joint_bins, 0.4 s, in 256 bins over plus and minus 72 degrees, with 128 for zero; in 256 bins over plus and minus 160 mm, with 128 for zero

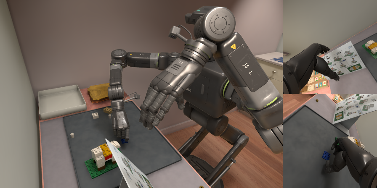R joints 98 44 -104 107 96 -41 -16, 464 -76 30, 0 0 -100, 28 96 0, 27, tips 15 16 108, 16 74 107, 6 43 74, -10 40 66, -22 39 60. L joints 111 42 -51 90 71 -111 38, 525 258 397, 0 0 -100, -100 0 0, 96, tips 15 12 123, 21 -106 124, 4 -106 125, -13 -107 122, -28 -104 102. Torso joints 205. Base. Camera 782 545 656, -48 -73 -48, -84 54 2

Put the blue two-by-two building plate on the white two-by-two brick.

128 128 128 128 128 128 128 70 129 131 127 128 128 128 128 128 128 128 128 128 128 128 128 128 128 128 128 128 128 128 255 128 128 128 128 128 128 128 128 128 128 128 128 128 128 128 128 128 128 128
